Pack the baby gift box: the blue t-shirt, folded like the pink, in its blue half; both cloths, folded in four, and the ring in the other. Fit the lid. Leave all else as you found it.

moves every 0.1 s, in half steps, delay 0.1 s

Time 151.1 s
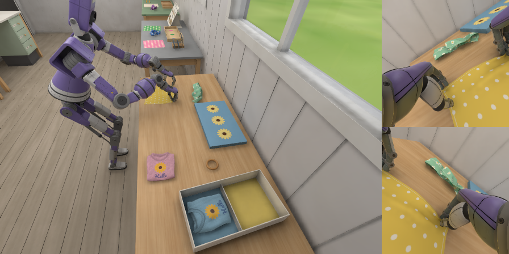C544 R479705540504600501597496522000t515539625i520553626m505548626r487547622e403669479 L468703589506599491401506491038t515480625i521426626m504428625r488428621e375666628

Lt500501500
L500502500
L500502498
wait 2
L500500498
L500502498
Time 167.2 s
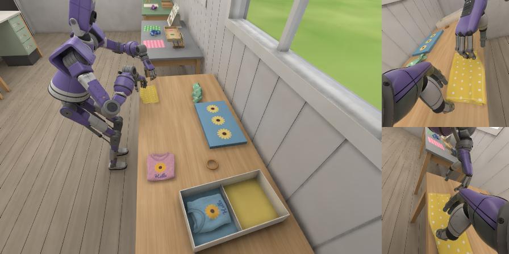C544 R415689550497600501533500594048t515515624i521578625m504579625r487579621e394669459 L426689590493599492427500569048t515485624i521422626m504422626r487421621e352654653

R495502537500470498500 L511504494500524500500
R495504539502470498500 L511506492500524500500
R493506541502472500500 L511506492500524500500
R494508543500472500500 L511506491500524500500
R494510545500472498500 L509508491500524500500
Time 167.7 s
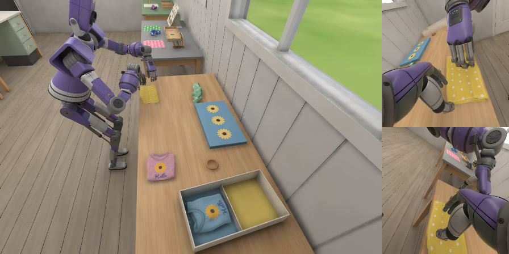C544 R413690560498600501506499600048t515515624i521578625m504579625r487579621e400669468 L429690589491599494446500584048t515485624i521422626m504422626r487421621e359655649

R494510545500472498500 L507512491500526500500
R494512543500472498500 L507512491500524500500
R495514541500474498500 L505512489500522500500
R497516537502480500500 L503518492500516500500
R496522533502486500500 L503522492500512500500
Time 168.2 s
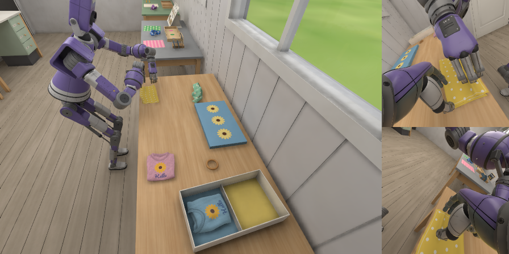C544 R412693572500600499480500598048t515515624i521578625m504579625r487579621e405668481 L431693586490599496466500594048t515485624i521422626m504422626r487421621e366657645

R497526527 L501528494
R499530522 L501530496
R498526514 L500526498
R499518510 L500516498
L500510498
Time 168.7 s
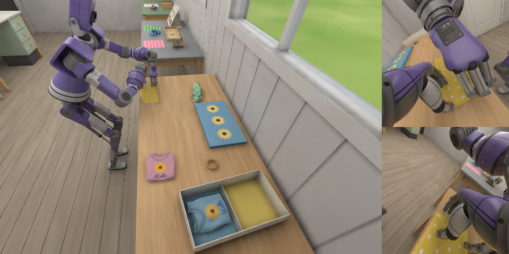C544 R411700579500600500474500597048t515515624i521578625m504579625r487579621e404670486 L431700585490599497471500596048t515485624i521422626m504422626r487421621e366659643

hold
R498500500
hold
hold
hold
